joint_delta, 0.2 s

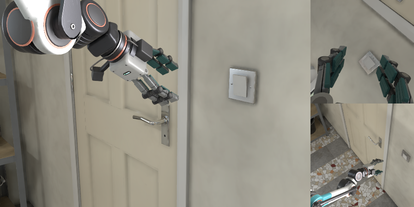R joints 5 9 146 -28 38 -86, 602 -126 1223, 76 -36 -54, 64 25 73, 75. Torso joints 260. Camera -162 -428 1380, 89 39 -24, 40 -92 -1

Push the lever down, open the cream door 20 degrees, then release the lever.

R467566522506515547495
